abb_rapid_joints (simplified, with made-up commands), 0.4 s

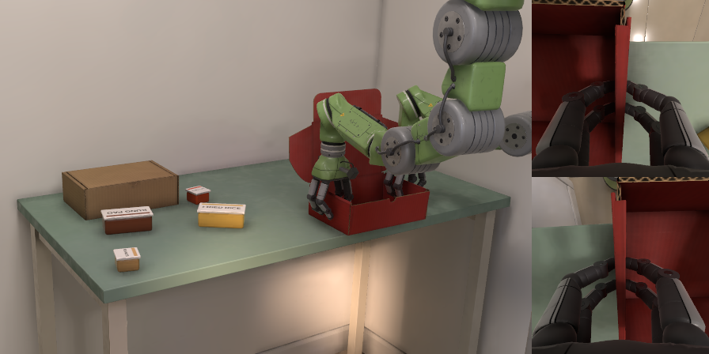R joints -10 -2 51 51 137 124 58, 526 -121 36, 0 1 -100, 3 100 1, 5, tips 19 -10 144, 18 11 144, -18 11 144, -18 -10 144. L joints -9 0 50 50 43 -123 -40, 533 126 33, 0 0 -100, 3 100 0, 5, tips 19 10 143, 18 -11 144, -18 -12 144, -18 10 143. Torso joints 737. Base. Camera -756 1195 634, 79 -54 -30, -55 -83 3
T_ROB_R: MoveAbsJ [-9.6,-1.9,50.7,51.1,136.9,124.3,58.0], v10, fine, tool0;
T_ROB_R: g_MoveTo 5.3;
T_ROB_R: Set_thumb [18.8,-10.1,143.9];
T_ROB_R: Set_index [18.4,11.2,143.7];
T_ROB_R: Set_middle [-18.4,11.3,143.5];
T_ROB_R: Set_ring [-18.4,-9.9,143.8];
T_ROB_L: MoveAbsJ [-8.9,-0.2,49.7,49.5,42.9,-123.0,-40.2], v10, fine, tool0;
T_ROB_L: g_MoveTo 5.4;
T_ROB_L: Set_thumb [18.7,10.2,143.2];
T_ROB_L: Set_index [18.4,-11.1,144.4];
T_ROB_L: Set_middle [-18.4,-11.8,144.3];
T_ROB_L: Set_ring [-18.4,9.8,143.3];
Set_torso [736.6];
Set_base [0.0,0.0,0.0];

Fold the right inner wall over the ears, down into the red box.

T_ROB_R: MoveAbsJ [-10.0,12.0,42.1,42.7,139.7,119.5,60.5], v150, fine, tool0;
T_ROB_R: g_MoveTo 0.0;
T_ROB_R: Set_thumb [18.8,-7.1,142.9];
T_ROB_R: Set_index [18.4,4.7,141.0];
T_ROB_R: Set_middle [-18.4,7.3,142.6];
T_ROB_R: Set_ring [-18.4,-1.0,139.9];
T_ROB_L: MoveAbsJ [-6.9,12.0,42.3,41.9,40.3,-118.5,-44.2], v150, fine, tool0;
T_ROB_L: g_MoveTo 0.0;
T_ROB_L: Set_thumb [18.7,5.8,141.2];
T_ROB_L: Set_index [18.4,-3.9,141.5];
T_ROB_L: Set_middle [-18.4,-7.4,142.8];
T_ROB_L: Set_ring [-18.4,3.6,141.0];
Set_base [0.0,-0.1,0.0];
